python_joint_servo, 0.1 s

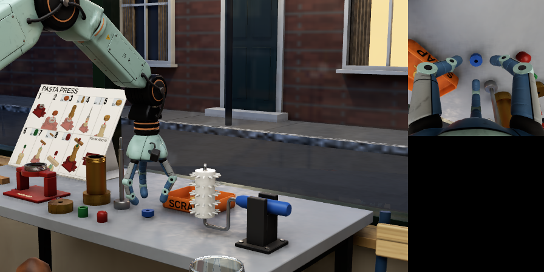R joints 5 44 73 1 53 -110, 590 -49 50, 1 0 -100, -26 97 0, 59, tips 0 -37 146, 32 19 146, -33 19 146. Torso joints 223. Base. Camera -563 -803 403, 88 46 -15, 46 -89 0
arm.servo_j([0.080, 0.767, 1.267, 0.018, 0.925, -1.919])
arm.gripper.move(0.059)
arm.move_thumb(0.000, -0.037, 0.146)
arm.move_index(0.032, 0.019, 0.146)
arm.move_middle(-0.033, 0.019, 0.146)
torso.move(0.223)
base.move(0.000, 0.000, 0.000)

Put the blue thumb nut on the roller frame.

arm.servo_j([0.082, 0.794, 1.271, 0.019, 0.894, -1.921])
arm.gripper.move(0.051)
arm.move_thumb(0.000, -0.034, 0.146)
arm.move_index(0.030, 0.017, 0.146)
arm.move_middle(-0.029, 0.017, 0.146)
